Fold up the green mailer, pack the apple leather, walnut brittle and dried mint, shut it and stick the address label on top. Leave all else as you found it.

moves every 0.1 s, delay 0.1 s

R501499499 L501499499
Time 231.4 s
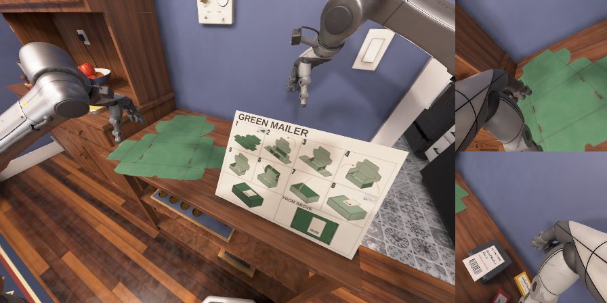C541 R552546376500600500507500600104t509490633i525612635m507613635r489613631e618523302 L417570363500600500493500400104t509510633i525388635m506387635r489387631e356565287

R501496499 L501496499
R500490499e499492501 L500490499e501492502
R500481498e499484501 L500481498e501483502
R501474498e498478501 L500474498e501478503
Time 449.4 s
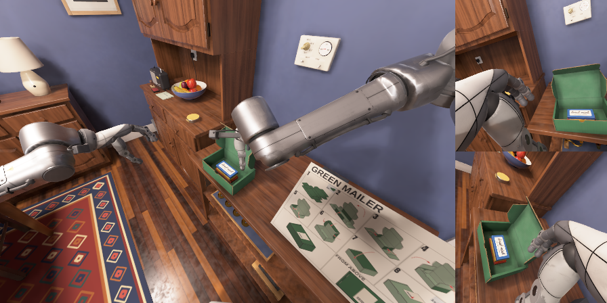C541 R508590349500600500506500600075t511505634i525596636m507596636r489597632e589511311 L426587356547586518472534410075t511495634i525403635m506404636r489403631e341566249

B501508494
B502515488
B502522483
B503528479
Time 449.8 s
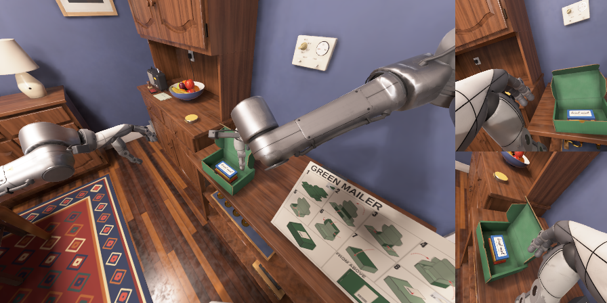C541 R507590349500600500506500600075t511505634i525596636m507596636r489597632e587511312 L425587356547586518472534410075t511495634i525403635m506404636r489403631e340566249

B504534475
B505540470
B506545466
B507550462
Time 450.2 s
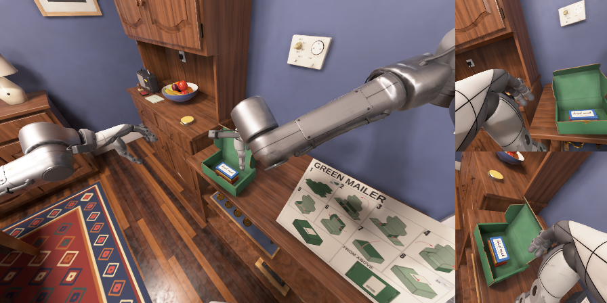C541 R507590349500600500506500600075t511505634i525596636m507596636r489597632e589511313 L425587356547586518472534410075t511495634i525403635m506404636r489403631e342566247

B507554458
B507559455
B508562453
B509566450
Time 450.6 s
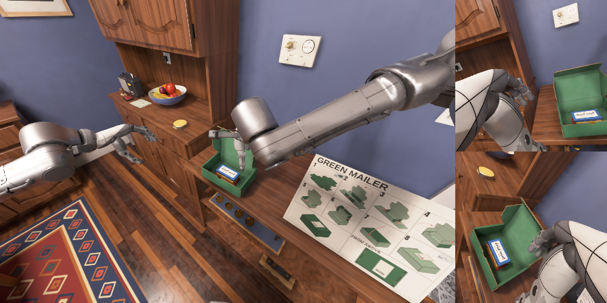C541 R508590349500600500506500600075t511505634i525596636m507596636r489597632e588511312 L425587356547586518472534410075t511495634i525403635m506404636r489403631e341566249

B510568448
B510570446
B510572444
B510573444
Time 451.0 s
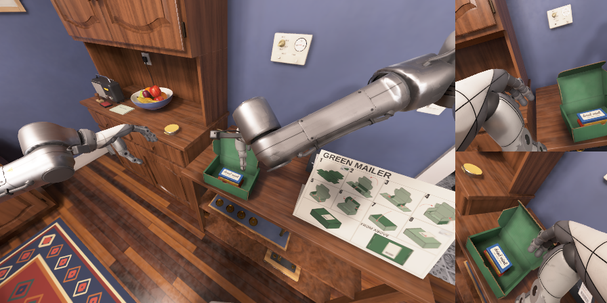C542 R510591347501600499506501600075t511505634i525596636m507596636r489597632e595511308 L427589354548586518473534410075t511495634i525403635m506404636r489403631e348566240

B510572445
B510572445
B510570447
B510570447
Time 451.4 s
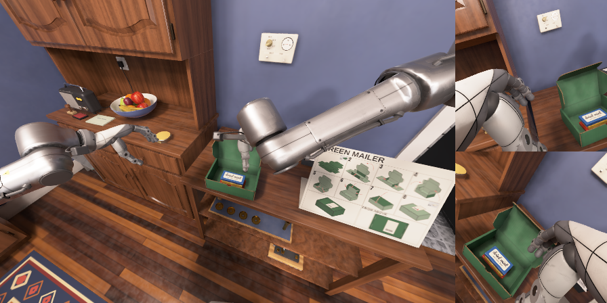C542 R510590346500600501506499600075t511505634i525596636m507596636r489597632e596511309 L428587353547586519472535410075t511495634i525403635m506404636r489403631e346567242

B510568449
B510565450
B509561453
L501499496 B508558455
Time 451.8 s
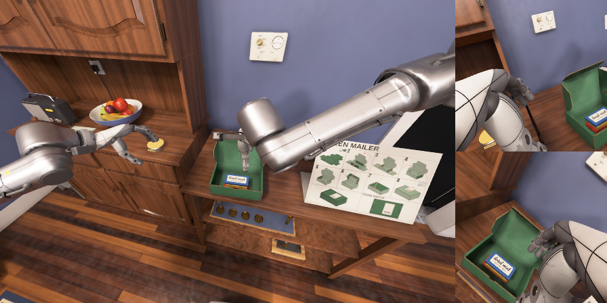C542 R511590345500600500506500600075t511505634i525596636m507596636r489597632e597511307 L429588352548586518472534410075t511495634i525403635m506404636r489403631e347566241

B507554459
B506549463
B505544467
B504539470
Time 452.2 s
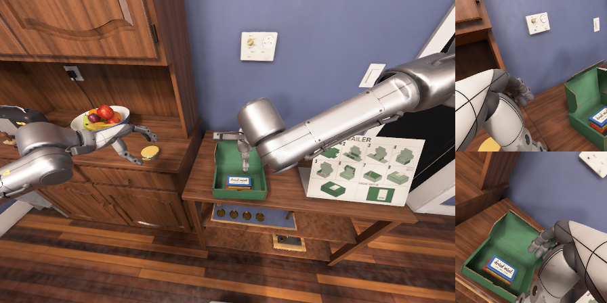C542 R511590345500600500506500600075t511505634i525596636m507596636r489597632e595511306 L428588352548586518472534410075t511495634i525403635m506404636r489403631e345566244

B504533474
B503527479
B502521485
B501514490
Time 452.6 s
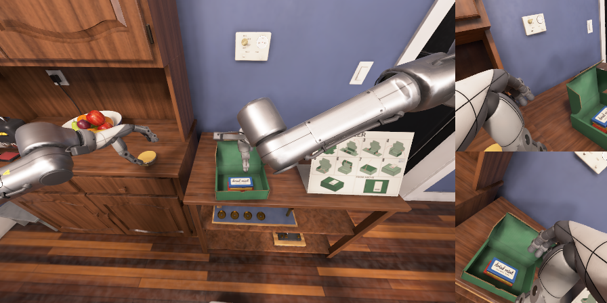C542 R511590345500600500506500600075t511505634i525596636m507596636r489597632e596510306 L428588352548586518472534410075t511495634i525403635m506404636r489403631e345566243

B501508494
hold
hold
hold
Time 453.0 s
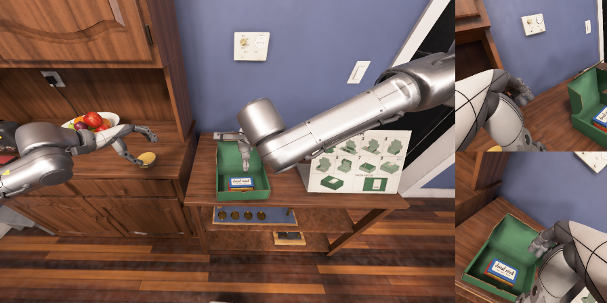C542 R511590345500600500506500600075t511505634i525596636m507596636r489597632e595510306 L428587352547586518472534410075t511495634i525403635m506404636r489403631e344566244

hold
Le506512520
hold
hold
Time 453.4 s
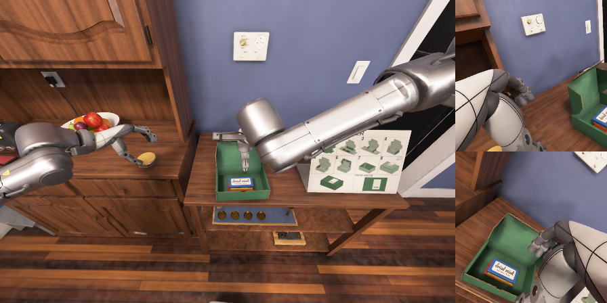C542 R510590345500600500506500600075t511505634i525596636m507596636r489597632e594511306 L428588352548586518472534410075t511495634i525403635m506404636r489403631e344567244

hold
hold
hold
R502501498 L499500497
R502504498e501513503 L499504497e505513521
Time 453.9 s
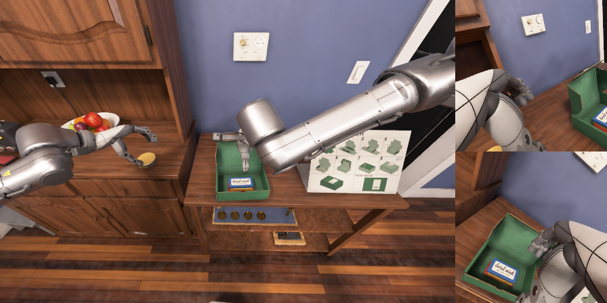C542 R510590345500600500506500600075t511505634i525596636m507596636r489597632e594511306 L428588352547586518472534410075t511495634i525403635m506404636r489403631e344568244

R501511498e500520504 L500511497e505520521
R500519498e499527504 L500519497e505527520
R500526498e499533505 L499525497e505532520
R500530498e499537506 L498530497e506536519
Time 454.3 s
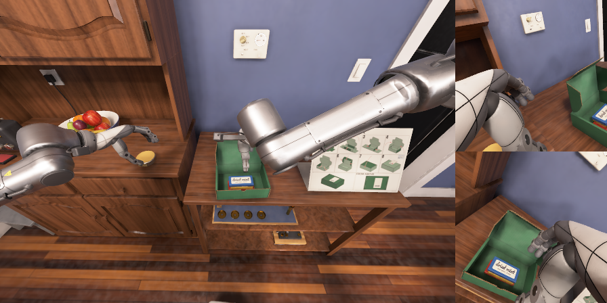C542 R511591346500600500506500600075t511505634i525596636m507596636r489597632e595511307 L428588352547586518472534410075t511495634i525403635m506404636r489403631e344568245

R500527498e499534505 L499526497e506534519
R500524498e499531504 L499523497e505531520
R501522498e499531503 L499522497e505530520
R501523498e499532504 L499523498e505531520
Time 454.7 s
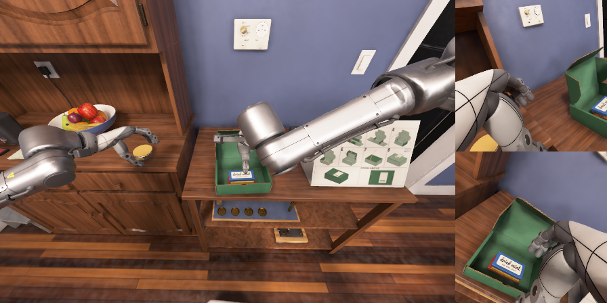C542 R511592346500600500506500600075t511505634i525596636m507596636r489597632e595512307 L428589352547586518472534410075t511495634i525403635m506404636r489403631e345569245

R500523498e499531504 L499523498e505530520
R500522498e499530504 L499522498e505529519
R500518498e499527503 L499518497e504526519
R500512498e499521502 L499511497e504520520
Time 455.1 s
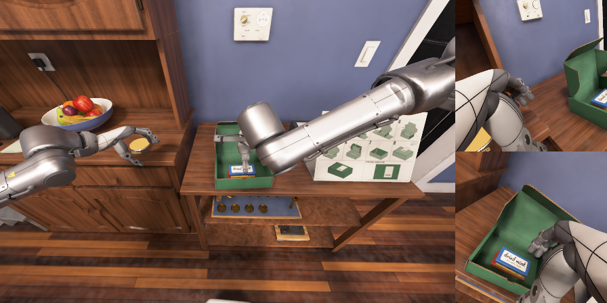C542 R511592346500600500506500600075t511505634i525596636m507596636r489597632e595512307 L428590353548586518472534410075t511495634i525403635m506404636r489403631e345569245

Le504513519
hold
R501500498
hold
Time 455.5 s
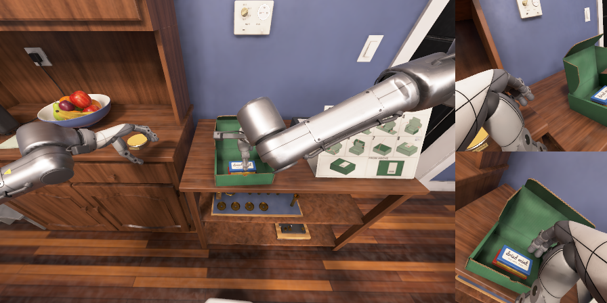C542 R511590346500600500506500600075t511505634i525596636m507596636r489597632e595511307 L428587353547586518472534410075t511495634i525403635m506404636r489403631e344568246

hold
Re502517506
Re507535510
Re509550512
